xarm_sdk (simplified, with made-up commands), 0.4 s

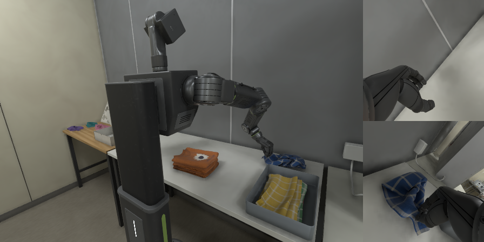R 577 -314 62, 5 -8 -100, -9 -99 7, 0, tips 13 28 105, 18 40 105, 4 41 106, -10 38 102, -23 40 91. L 542 297 212, 8 -2 -100, -97 23 -8, 38, tips 13 -14 105, 17 -65 105, 3 -65 105, -11 -65 102, -23 -66 92. Base. Camera -469 -522 547, 75 61 -25, 62 -78 -6
right.set_servo_cartesian([577.3, -313.8, 61.5, 175.8, -3.3, -4.7])
right.set_gripper_position(0)
right.move_thumb(13.1, 28.0, 104.8)
right.move_index(17.9, 39.9, 104.8)
right.move_middle(4.1, 40.5, 106.5)
right.move_ring(-10.2, 37.9, 101.7)
right.move_little(-23.3, 40.2, 91.2)
left.set_servo_cartesian([542.3, 296.9, 212.4, -175.3, 0.0, -103.5])
left.set_gripper_position(403)
left.move_thumb(12.8, -14.0, 104.7)
left.move_index(17.4, -64.5, 105.2)
left.move_middle(3.0, -65.0, 105.4)
left.move_ring(-10.8, -65.0, 102.5)
left.move_little(-22.8, -66.2, 92.0)
base.move(0.0, 0.0, 0.0)

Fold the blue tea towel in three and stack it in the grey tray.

right.set_servo_cartesian([576.8, -314.6, 70.8, 176.2, -3.1, -3.8])
right.move_thumb(16.3, 59.4, 89.9)
right.move_index(15.4, 25.0, 96.8)
right.move_middle(4.2, 29.3, 100.2)
right.move_little(-23.3, 40.6, 91.7)
left.set_servo_cartesian([542.6, 297.0, 212.2, -175.3, -0.1, -103.5])
left.set_gripper_position(405)
left.move_thumb(12.9, -14.3, 104.6)
left.move_index(17.3, -64.6, 105.1)
left.move_middle(3.0, -65.1, 104.6)
left.move_little(-22.8, -66.4, 92.0)
